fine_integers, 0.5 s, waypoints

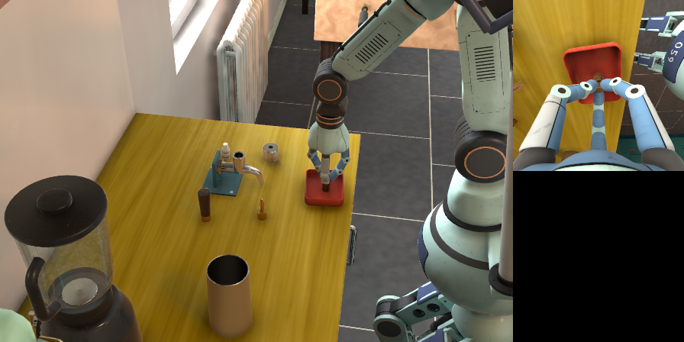R 289 -1 951, -1 0 -100, -87 50 1, 5, tips 0 -10 146, 10 6 146, -9 5 145. Base. Camera 170 1170 1906, 18 -76 -63, -97 -22 -1
28878,-147,95060,15657,-27151,-77,527,0,-966,14552,1026,616,14605,-881,530,14543,0,0,0

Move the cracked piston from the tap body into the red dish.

28869,-147,94637,15542,-27225,-71,0,0,-466,14252,226,216,14205,-181,130,14143,-18,0,1
